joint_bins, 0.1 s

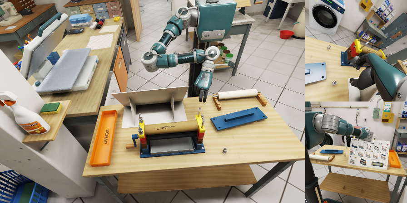R joints 62 38 -77 127 29 -110 100, 470 -82 1022, 5 -2 -100, 90 -42 6, 34, tips 15 22 125, 24 71 125, 7 71 126, -10 40 66, -21 39 60. Torso joints 796. Base. Camera 1090 -277 1630, -70 -10 -71, -4 99 -10

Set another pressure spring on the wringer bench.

132 136 134 126 135 133 119 92 128 128 128 128 128 128 128 128 128 128 128 128 128 128 128 128 128 128 128
